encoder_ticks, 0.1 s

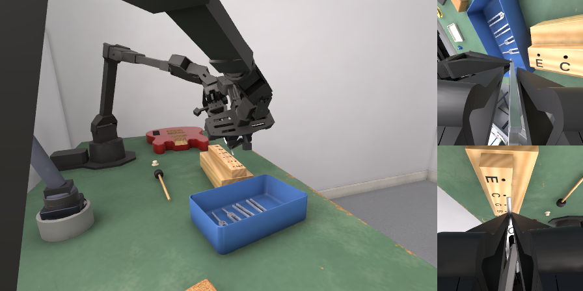R joints 44 18 94 49 39 -78, 383 -24 143, 7 73 -68, -100 3 -8, 3. L joints 46 20 84 38 47 6, 382 9 166, 3 -68 -73, 35 69 -63, 15. Camera 152 -547 302, 34 90 -27, 93 -36 -4
2548,2254,3119,2606,2493,1160,3,2567,2278,3007,2482,2586,2120,15

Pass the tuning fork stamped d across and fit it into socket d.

2547,2254,3119,2606,2493,1160,0,2567,2281,3001,2474,2591,2126,0
